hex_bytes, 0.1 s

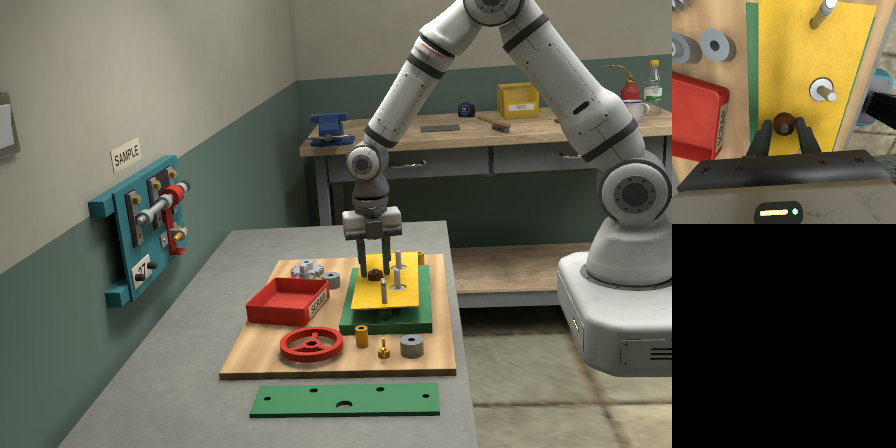R 38 503 1338, 0 100 0, 100 0 7, 35. Base. Camera 589, -2 29 96, 100 8 0

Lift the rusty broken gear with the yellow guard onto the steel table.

7FD80181E800800800AF8800800800
